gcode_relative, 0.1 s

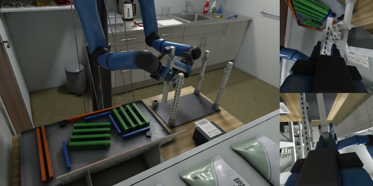R 517 -55 284, -2 79 -62, -100 -2 0, 19. L 516 -8 226, 2 -87 -50, 100 3 0, 36. Base. Camera 977 -754 730, -56 62 -56, 72 69 5

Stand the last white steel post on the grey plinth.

T1 G91 G1 X0.0 Y0.0 Z0.0 A0.0 B0.0 C0.0 S0.4
T2 G91 G1 X0.5 Y-7.1 Z-4.7
